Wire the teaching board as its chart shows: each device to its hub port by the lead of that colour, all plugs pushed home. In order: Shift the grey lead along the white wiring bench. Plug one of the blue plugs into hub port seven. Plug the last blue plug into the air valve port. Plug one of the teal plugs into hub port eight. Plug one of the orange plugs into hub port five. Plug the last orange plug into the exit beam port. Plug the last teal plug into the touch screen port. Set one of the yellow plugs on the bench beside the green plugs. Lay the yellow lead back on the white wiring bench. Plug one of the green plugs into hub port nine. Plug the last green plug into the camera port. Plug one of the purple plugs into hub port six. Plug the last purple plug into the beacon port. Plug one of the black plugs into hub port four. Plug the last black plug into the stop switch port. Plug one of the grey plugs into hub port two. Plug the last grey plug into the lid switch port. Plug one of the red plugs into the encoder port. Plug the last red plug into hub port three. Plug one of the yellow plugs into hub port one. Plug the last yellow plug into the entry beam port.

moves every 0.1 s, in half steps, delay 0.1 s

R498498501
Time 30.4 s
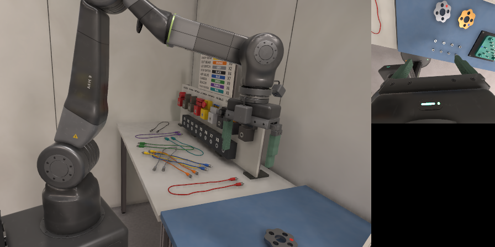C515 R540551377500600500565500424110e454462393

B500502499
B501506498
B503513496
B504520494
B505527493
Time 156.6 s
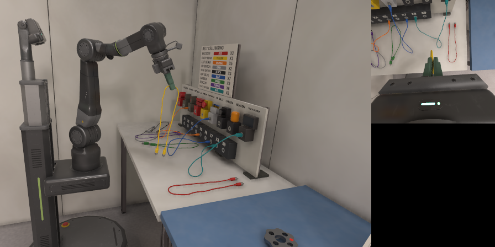C515 R490530498539590517539500408003e391493538

R491584475
R486598498
R479600526
R474596543
R468592556497500503500
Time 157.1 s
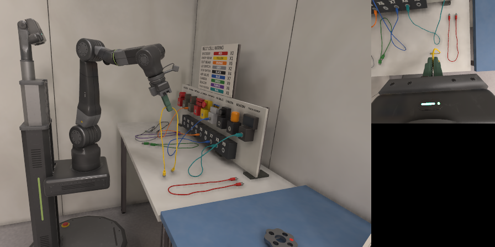C515 R487556496539590517539500408003e387493540

R468588562498500506500
R468584567497500507500
R466582568497500507500
R465580570497500507500
R464578572496500509500
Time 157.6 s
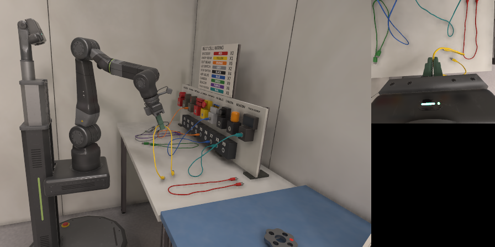C515 R479578512535593514538500408003e381492544

R465576574496500509500
R465576574497500507500
R463576574499500508500
R463576574499498508500
R465576570498498506500
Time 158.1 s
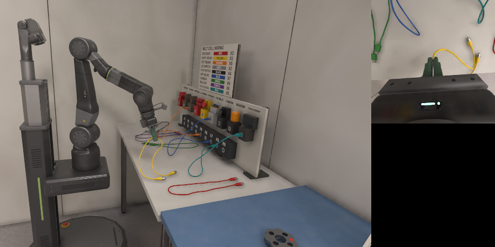C515 R468601534527596511538500408003e379492545

R467576564498500504500
R475570550
R481564535
R487550521
R493536512
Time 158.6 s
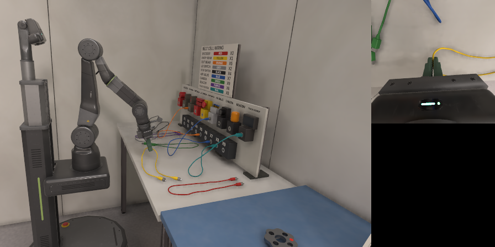C515 R462620547524597509538499408003e387493547

R498518506
hold
hold
R500500500
R500500500500500500527
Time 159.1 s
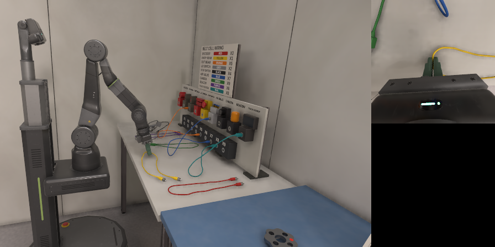C515 R461624549524596510538500408003e392493548

hold
hold
hold
hold
hold
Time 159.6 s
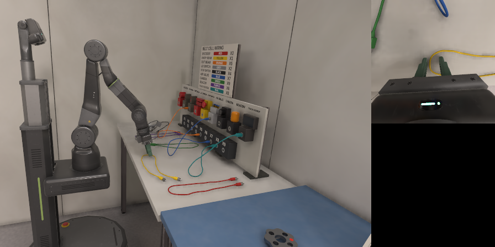C515 R461624549524596510538500408030e392493548

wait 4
R499502502
hold
hold
hold
R498480499
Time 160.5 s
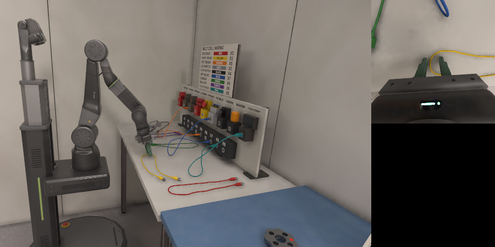C515 R461625549524596510538500408030e392493548

R499460502
R499442508
R501430513501500498500
R502418522502500496500
R503412534502500494500
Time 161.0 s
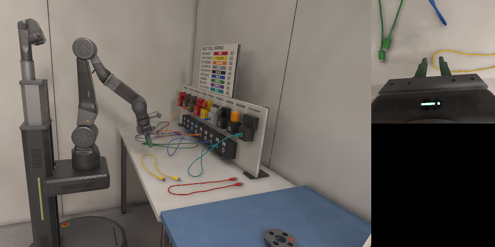C515 R461611551525596510538500408030e380492546

R504418538503500493500
R504428538503500493500
R503444534504500495500
R502458527503500497500
R502478516
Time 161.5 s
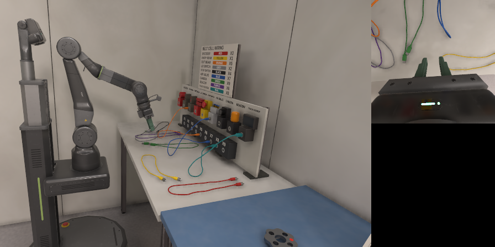C515 R462590561531594513538500408030e362493540

hold
hold
hold
E500498
E500481
E500451
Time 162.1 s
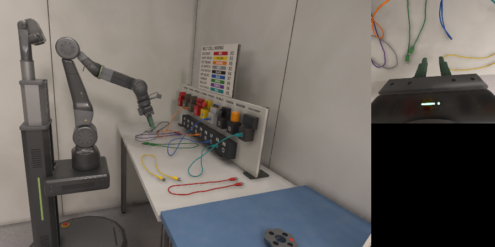C515 R462589562531594513538500408030e362493539

E500420
E500400
E500399
E500418
hold
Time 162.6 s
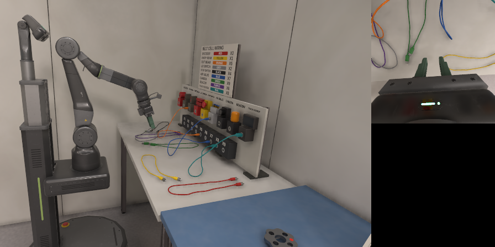C515 R462589562531594513538500408030e362493539

hold
hold
hold
hold
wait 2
R495506511501480498500
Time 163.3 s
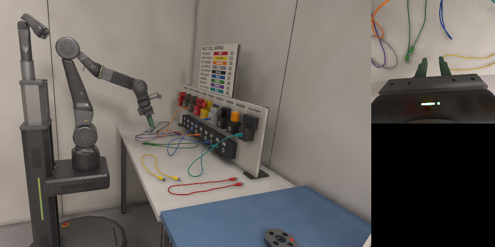C515 R462589562531594513538500408030e362493539

R490514524502460496500
R487520531502442496500
R486520535502428496500
R487518536503420497500
R486518533505414498500
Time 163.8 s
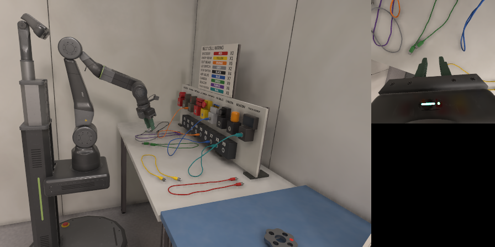C515 R459594569524593528578499437030e365493541

R487516531504412500500
R488516530504414500500
R488516530506414500500
R489514528506414500500
R489514528506414500500
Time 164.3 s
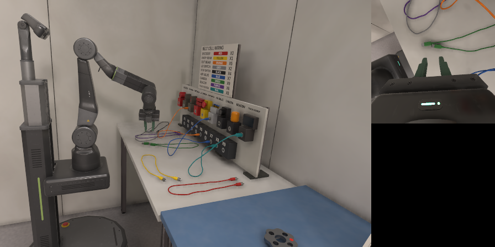C515 R455599579491591541597500522030e384492547

R488514530506414502500
R488516530505414504500
R487516527505414504500
R486518529503414503500
R488520530503414503500
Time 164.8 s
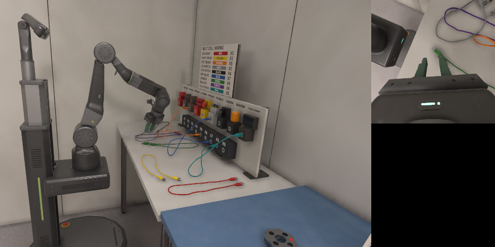C515 R452603587459588523549500587030e402496557

R486524529502420505500
R487528527502426505500
R490528520501442503500
R494526510499458502500
R497514503499478502500
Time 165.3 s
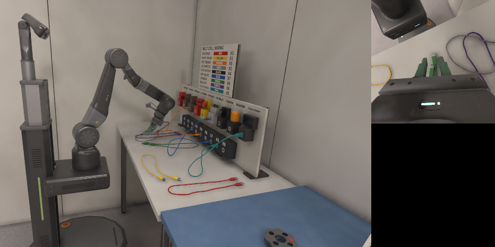C515 R449611593450587494489500599030e412501569

hold
hold
hold
hold
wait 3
R484518496501500498492
